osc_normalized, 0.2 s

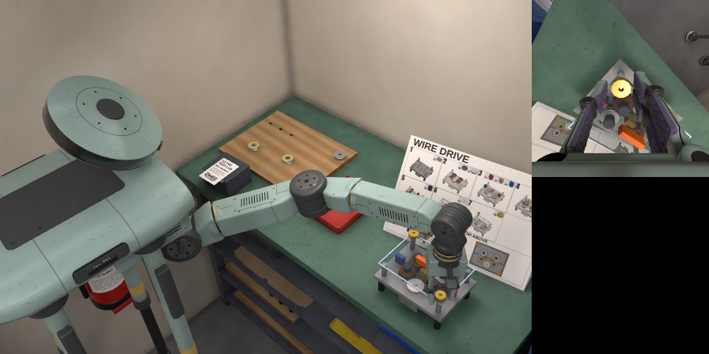R 621 -538 136, 0 0 -100, -73 69 0, 36. Camera -169 -1031 1335, 42 62 -66, 77 -63 -10

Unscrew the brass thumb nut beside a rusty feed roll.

[0.000, 0.000, 0.000, -0.001, 0.001, -0.643, 0.40]
